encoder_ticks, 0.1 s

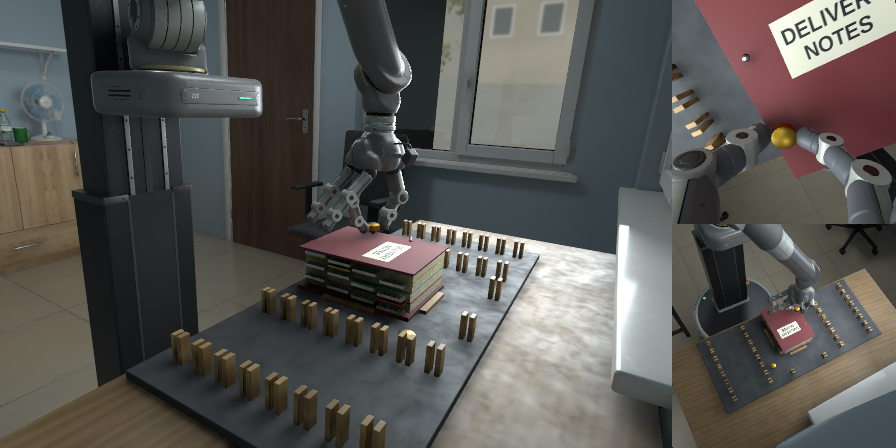R joints 16 51 43 126 -81 40 -172, 443 163 121, 0 0 -100, -45 -89 0, 23, tips 0 -25 177, 30 124 157, 0 22 179, -30 125 157. Torso joints 887. Base. Camera 827 -574 342, -52 81 -27, 84 55 4
2227,2623,2538,3478,1130,2498,97,23,0,-25,177,30,124,157,0,22,179,-30,125,157,887,0,0,2048

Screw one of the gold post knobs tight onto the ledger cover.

2227,2622,2537,3479,1131,2497,107,6,0,-20,176,30,124,157,0,18,178,-30,124,157,887,0,0,2048
